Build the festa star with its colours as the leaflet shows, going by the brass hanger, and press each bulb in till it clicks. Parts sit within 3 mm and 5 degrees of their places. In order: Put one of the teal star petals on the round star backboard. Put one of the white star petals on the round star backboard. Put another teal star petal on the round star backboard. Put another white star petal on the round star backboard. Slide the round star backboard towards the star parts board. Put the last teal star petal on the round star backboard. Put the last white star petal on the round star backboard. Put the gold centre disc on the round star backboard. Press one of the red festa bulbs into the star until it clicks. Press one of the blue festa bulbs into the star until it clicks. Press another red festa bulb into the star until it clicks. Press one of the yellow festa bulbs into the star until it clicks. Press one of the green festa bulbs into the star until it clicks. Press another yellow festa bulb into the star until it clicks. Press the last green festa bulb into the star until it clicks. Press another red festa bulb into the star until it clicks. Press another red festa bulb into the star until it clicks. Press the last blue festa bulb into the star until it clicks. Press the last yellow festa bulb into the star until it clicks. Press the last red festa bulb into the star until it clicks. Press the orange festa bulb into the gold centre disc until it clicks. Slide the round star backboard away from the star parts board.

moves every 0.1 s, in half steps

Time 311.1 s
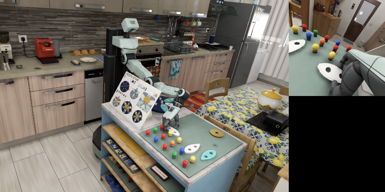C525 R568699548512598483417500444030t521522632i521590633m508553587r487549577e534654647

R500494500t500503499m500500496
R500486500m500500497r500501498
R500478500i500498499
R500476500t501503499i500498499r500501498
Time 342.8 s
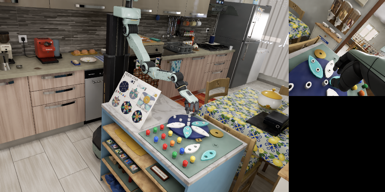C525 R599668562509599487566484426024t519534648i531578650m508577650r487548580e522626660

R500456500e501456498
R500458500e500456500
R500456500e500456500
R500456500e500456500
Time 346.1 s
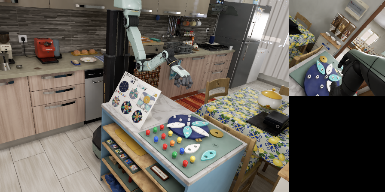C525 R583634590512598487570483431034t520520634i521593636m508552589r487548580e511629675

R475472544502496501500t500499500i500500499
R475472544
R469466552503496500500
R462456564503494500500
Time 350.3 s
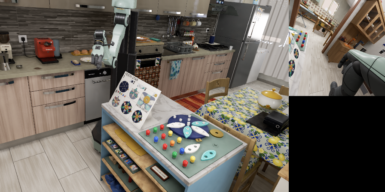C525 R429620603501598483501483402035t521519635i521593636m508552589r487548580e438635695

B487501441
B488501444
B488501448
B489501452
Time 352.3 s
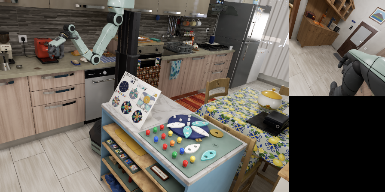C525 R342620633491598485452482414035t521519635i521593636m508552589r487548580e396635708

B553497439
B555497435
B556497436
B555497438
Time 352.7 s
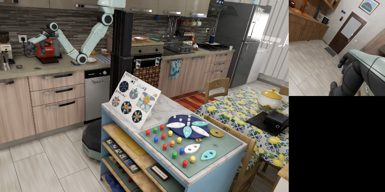C525 R301620638489598487436483425035t521519635i521593636m508552589r487548580e369635702

B552497441
B548497445
B543497451
B537498459
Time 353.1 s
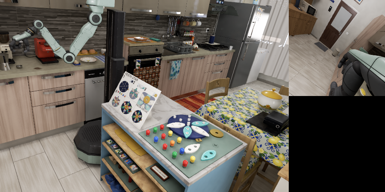C525 R266620650487599489424483437035t521519635i521593636m508552589r487548580e344635701

R504498500 B530498468
B521499477
B513499487
R507498499
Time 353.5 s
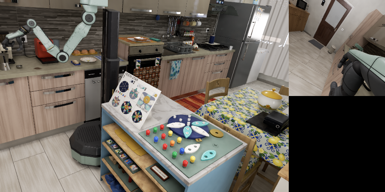C525 R251620657486599490419483443035t521519635i521593636m508552589r487548580e333635702

B503499503
B506499508
B511499512
B515499518
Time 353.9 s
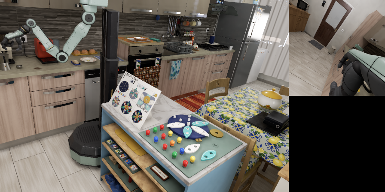C525 R251619654486598489420482442035t521519635i521593636m508552589r487548580e331635699

R495502497 B519500524
R499500497 B523500529
B528500532
R501500498 B532500537
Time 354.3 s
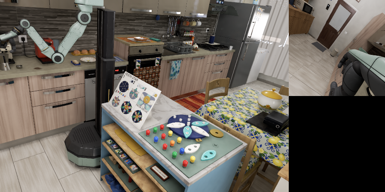C525 R248620637487598488425482436035t521519635i521593636m508552589r487548580e324635689

B535501543
B539501547
B542502550
B545502554
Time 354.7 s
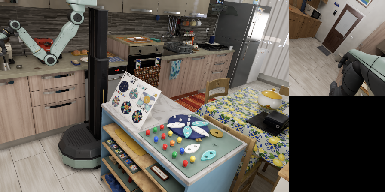C525 R246620609489598487434483427035t521519635i521593636m508552589r487548580e315635671

B548503556
R500500497 B552503559
B554503561
B556504563
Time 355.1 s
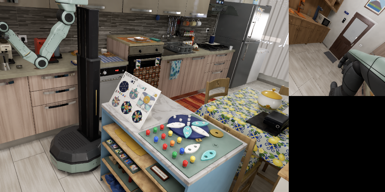C525 R249620572491598485448483417035t521519635i521593636m508552589r487548580e307635645

B558504565
R504500499 B560504565
B561505567
B562505568
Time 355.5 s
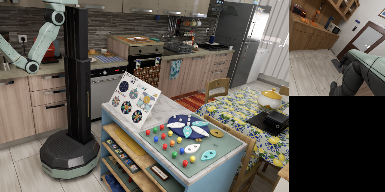C525 R262620530494598483466483408035t521519635i521593636m508552589r487548580e303635613

B562505566
B563505567
B564505567
B563505566
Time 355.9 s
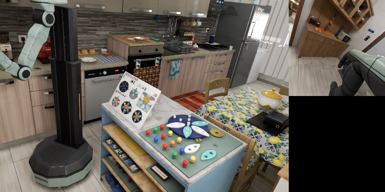C525 R284620490498598483487483402035t521519635i521593636m508552589r487548580e306635580

B563505566
B562505565
B561504564
B560504563
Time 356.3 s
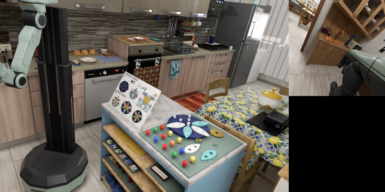C525 R313620455502599483508483402035t521519635i521593636m508552589r487548580e316635548

B558504563
B556504561
B554504557
B552504554
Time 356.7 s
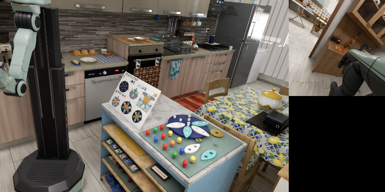C525 R346620429505599483527483405035t521519635i521593636m508552589r487548580e331635521

R500498502 B549503551
B546503547
B543503545
B540503541
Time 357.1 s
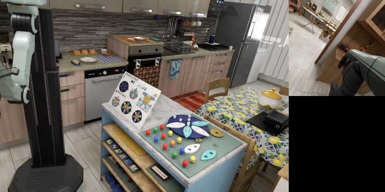C525 R377620414508599484542483411035t521519635i521593636m508552589r487548580e347635501

B536502535
B533502530
R497498501 B529501526
B525501522
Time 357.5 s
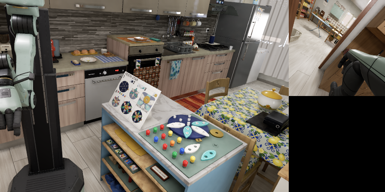C525 R400620406509599485552483416035t521519635i521593636m508552589r487548580e360635489

R497500501 B521501518
R497498501 B517501514
R497498501 B512501510
B508501507
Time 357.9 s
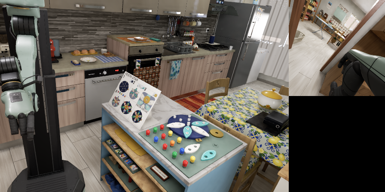C525 R411620401510599486556483419035t521519635i521593636m508552589r487548580e367635483

B504501504
B502501502
B505501504
B512501506
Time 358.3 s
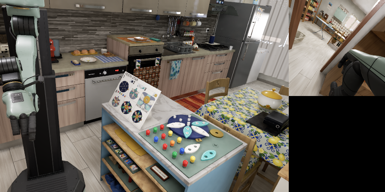C525 R413619401510598486557482420035t521519635i521593636m508552589r487548580e368635482

B518501505
B523501502
B529500502
B534500502
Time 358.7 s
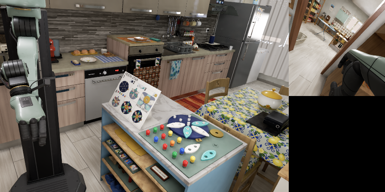C525 R424620394511598486560482422035t521519635i521593636m508552589r487548580e376635474

B538500504
B543500506
B548500507
B552499509
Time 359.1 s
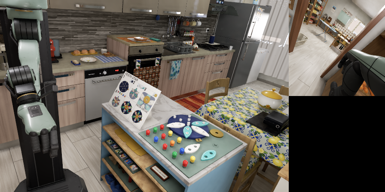C525 R439620381511598487563482424035t521519635i521593636m508552589r487548580e388635458

B555499511
B557500515
B559500517
B561500517
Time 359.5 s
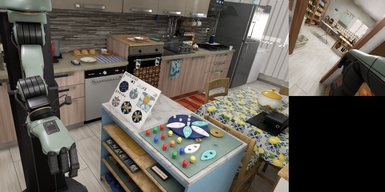C525 R459620363512598487567483428035t521519635i521593636m508552589r487548580e404635438

B563500519
B564500520
B564500521
B563500521
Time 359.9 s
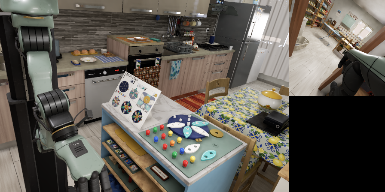C525 R483620345513598488571483432035t521519635i521593636m508552589r487548580e424635416

B563500521
R500500503 B561500522
B559500522
B556500520
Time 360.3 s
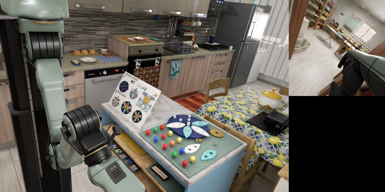C525 R508620330513598489575483436035t521519635i521593636m508552589r487548580e445635397

R499498502 B554500519
B550500518
B546500517
B542500515
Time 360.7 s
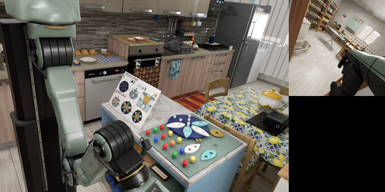C525 R530620318514599490578483440035t521519635i521593636m508552589r487548580e463635383

B537500514
B532500512
B527500510
B522500507
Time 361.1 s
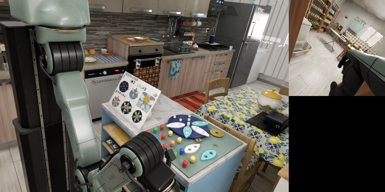C525 R544620312514599490580483443035t521519635i521593636m508552589r487548580e475635374

B516500505
B510500503
B504500501
R496498501 B502500504
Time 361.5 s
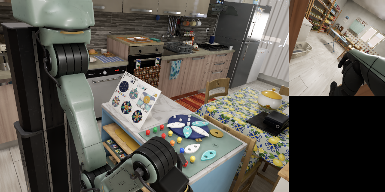C525 R550620310514599490581483444035t521519635i521593636m508552589r487548580e479635371

B503500513
B505500524
R506502500 B508500534
B511500543
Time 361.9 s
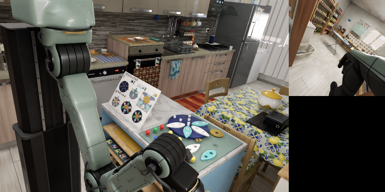C525 R558620317515598491585482450035t521519635i521593636m508552589r487548580e485635373

R504500502 B512500552
B513501557
B515501560
R499500503 B515501561
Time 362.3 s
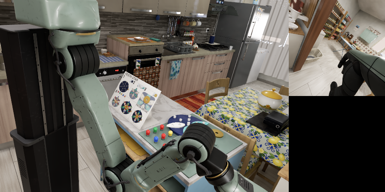C525 R580620337516598494592483465035t521519635i521593636m508552589r487548580e498635379

B515501561
B514501559
B513501554
B512501547
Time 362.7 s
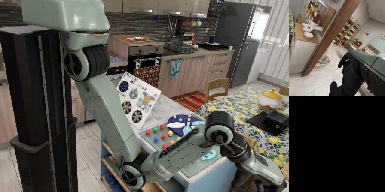C525 R599620362517598497597483482035t521519635i521593636m508552589r487548580e511635388

B510500539
R499500498 B507500531
R499498496 B505500521
B503500510
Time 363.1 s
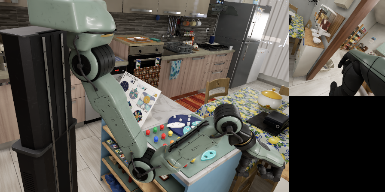C525 R608620377517599499598483492035t521519635i521593636m508552589r487548580e517635394

R497498497
hold
hold
hold
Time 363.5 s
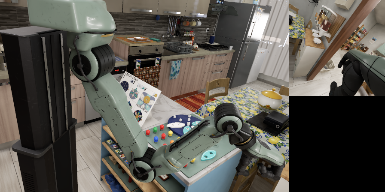C525 R608620377517598499598483492035t521519635i521593636m508552589r487548580e517635394

hold
B500500501
B501500505
B503500513
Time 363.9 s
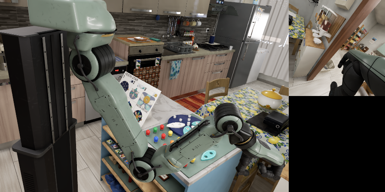C525 R608620378517598499598483493035t521519635i521593636m508552589r487548580e517635395

B505500521
B507500529
R503500503 B509500535
B511500541
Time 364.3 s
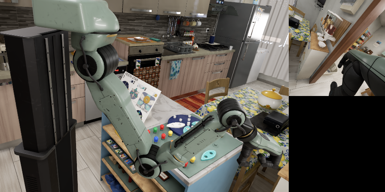C525 R614620391517598500598483501035t521519635i521593636m508552589r487548580e522635400

R500500502 B512501548
B513501554
B515501556
R500500502 B516501559
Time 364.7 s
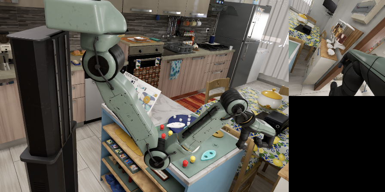C525 R622620417517598503597483517035t521519635i521593636m508552589r487548580e530635412

B516501563
B516501565
B516501565
B517501565
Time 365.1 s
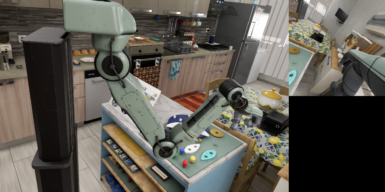C525 R626620452516598506592483536035t521519635i521593636m508552589r487548580e537635428

B517501564
B516501563
B515501560
B514501556
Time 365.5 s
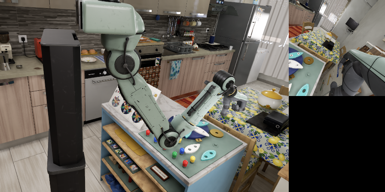C525 R624620485514599509583483553035t521519635i521593636m508552589r487548580e541635444

B513501551
B512501546
B510501540
R501500498 B509501533
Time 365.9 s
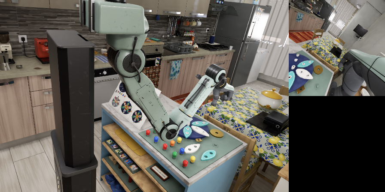C525 R617620510513598511574483565035t521519635i521593636m508552589r487548580e541635457

B507500526
B505500519
B503500512
R501498496
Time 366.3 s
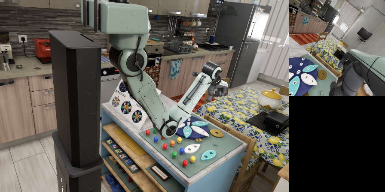C525 R614620520512598512570483569035t521519635i521593636m508552589r487548580e541635462

hold
hold
R500500500
hold
hold
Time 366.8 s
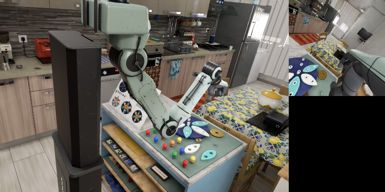C525 R614620520512598512570483569035t521519635i521593636m508552589r487548580e541635462

hold
R501502498
R510512492500496500500
R519526486499490502500
